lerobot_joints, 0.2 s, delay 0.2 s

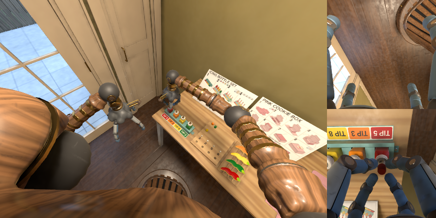R joints 4 58 -78 72 56 -91 50, 677 135 144, 0 -1 -100, 97 25 0, 28, tips 0 -24 179, 24 0 179, 0 23 178, -25 0 179. L joints -82 -52 78 147 58 -116 136, 365 341 268, -1 0 -100, 0 -100 0, 195, tips 0 110 179, 110 0 179, 0 -110 179, -110 0 179. Torso joints 521. Base. Camera 105 24 934, 53 16 -83, 29 -96 0
{"right_j1.pos": 3.7, "right_j2.pos": 58.0, "right_j3.pos": -77.8, "right_j4.pos": 72.1, "right_j5.pos": 55.7, "right_j6.pos": -90.5, "right_j7.pos": 50.4, "right_grip.pos": 14, "right_thumb_x.pos": 0.0, "right_thumb_y.pos": -23.9, "right_thumb_z.pos": 178.8, "right_index_x.pos": 24.3, "right_index_y.pos": 0.0, "right_index_z.pos": 179.0, "right_middle_x.pos": -0.2, "right_middle_y.pos": 23.3, "right_middle_z.pos": 178.3, "right_ring_x.pos": -24.6, "right_ring_y.pos": 0.1, "right_ring_z.pos": 178.9, "left_j1.pos": -81.8, "left_j2.pos": -51.6, "left_j3.pos": 77.7, "left_j4.pos": 147.3, "left_j5.pos": 58.2, "left_j6.pos": -115.6, "left_j7.pos": 136.0, "left_grip.pos": 100, "left_thumb_x.pos": 0.0, "left_thumb_y.pos": 109.8, "left_thumb_z.pos": 178.8, "left_index_x.pos": 109.8, "left_index_y.pos": 0.0, "left_index_z.pos": 178.8, "left_middle_x.pos": 0.0, "left_middle_y.pos": -109.8, "left_middle_z.pos": 178.8, "left_ring_x.pos": -109.8, "left_ring_y.pos": 0.0, "left_ring_z.pos": 178.8, "t1.pos": 521.2, "forward.pos": 0.0, "left.pos": 0.0, "turn_left.pos": 0.0}

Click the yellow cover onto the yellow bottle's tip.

{"right_j1.pos": 12.3, "right_j2.pos": 57.2, "right_j3.pos": -79.4, "right_j4.pos": 82.8, "right_j5.pos": 55.8, "right_j6.pos": -95.0, "right_j7.pos": 51.5, "right_grip.pos": 14, "right_thumb_x.pos": 0.0, "right_thumb_y.pos": -23.6, "right_thumb_z.pos": 178.9, "right_index_x.pos": 23.9, "right_index_y.pos": 0.2, "right_index_z.pos": 179.0, "right_middle_x.pos": -0.3, "right_middle_y.pos": 23.4, "right_middle_z.pos": 178.2, "right_ring_x.pos": -23.8, "right_ring_y.pos": 0.0, "right_ring_z.pos": 179.1, "left_j1.pos": -81.9, "left_j2.pos": -51.6, "left_j3.pos": 77.8, "left_j4.pos": 147.3, "left_j5.pos": 58.3, "left_j6.pos": -115.7, "left_j7.pos": 136.1, "left_grip.pos": 100, "left_thumb_x.pos": 0.0, "left_thumb_y.pos": 109.8, "left_thumb_z.pos": 178.8, "left_index_x.pos": 109.8, "left_index_y.pos": 0.0, "left_index_z.pos": 178.8, "left_middle_x.pos": 0.0, "left_middle_y.pos": -109.8, "left_middle_z.pos": 178.8, "left_ring_x.pos": -109.8, "left_ring_y.pos": 0.0, "left_ring_z.pos": 178.8, "t1.pos": 520.7, "forward.pos": -0.2, "left.pos": 0.0, "turn_left.pos": 0.0}
